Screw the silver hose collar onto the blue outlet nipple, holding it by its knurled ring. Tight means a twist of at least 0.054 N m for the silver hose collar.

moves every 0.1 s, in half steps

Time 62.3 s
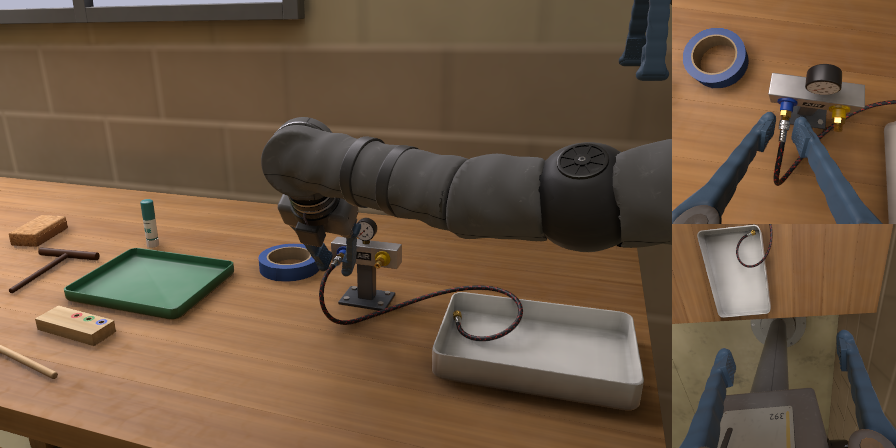C521 R593532459500600500524500597124e617491535 L492603470513582556594508466022e552548386

hold
hold
L500500500500500500478
hold
hold
hold
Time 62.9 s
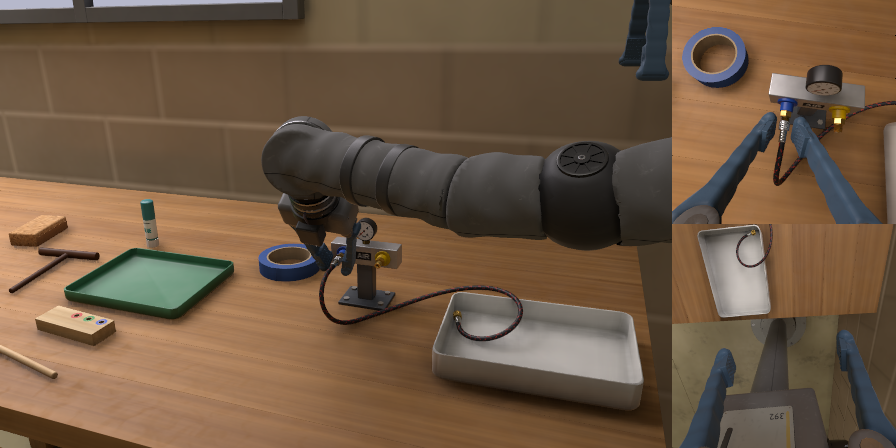C521 R593532459500600500524500597124e617491535 L492603470513582556594508466013e552548386

hold
hold
L498500500502500506500
L498500500505500518500
L496500500511500530500
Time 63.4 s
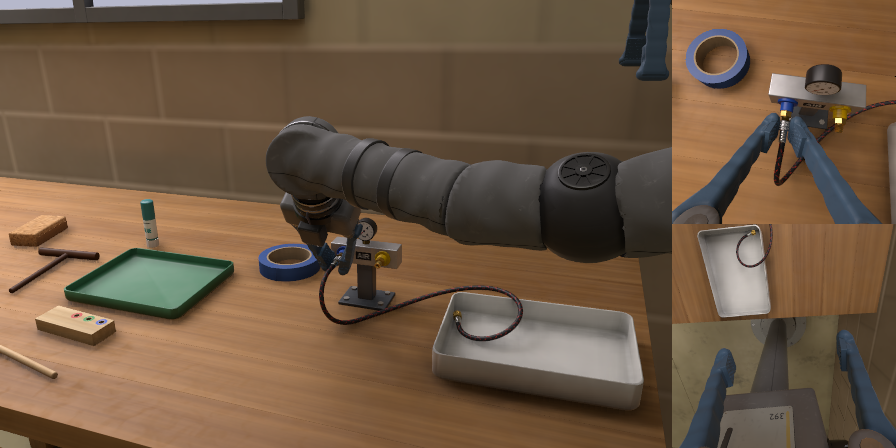C521 R593532459500600500524500597124e617491535 L492603470509582557593513466012e551550383

L496500500515500538500e499576402
L496500500517502543500
L496500502520502551500
L494500502526502571500
L494500502533502591500
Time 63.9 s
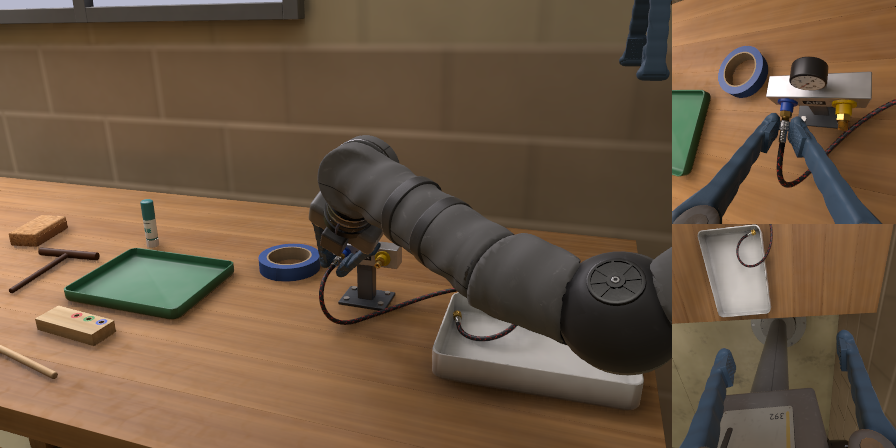C521 R593532459500600500524500597124e617491535 L492602471481572567582549470012e553565363

L492498504539502603500e573638400
L494496504541502609500e594646427
L494494504540502611500e609644459
L496494504535502599500e604622487
L498496502524502569500e572578502
